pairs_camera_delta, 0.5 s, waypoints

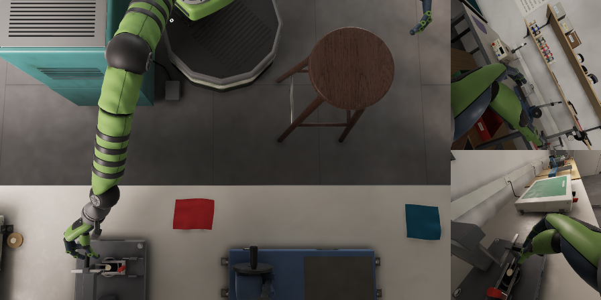R -405 315 1135, 9 78 62, -99 12 0, 10, tips 17 24 147, 15 65 144, 6 34 82. L 467 -377 1033, -67 72 -16, -74 -68 3, 118, tips 15 27 141, 23 -110 144, 6 -110 144. Camera 1278, 0 -12 -99

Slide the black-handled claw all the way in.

R: position x=+17 y=+1 z=+0 rotation rx=+0.1 ry=+0.0 rz=+0.0 grip=+1 thumb thumb_x=-1 thumb_y=-6 thumb_z=-1 index index_x=+0 index_y=-3 index_z=-1 middle middle_x=+0 middle_y=-1 middle_z=+0 | L: position x=+0 y=+0 z=+0 rotation rx=-0.1 ry=+0.0 rz=+0.0
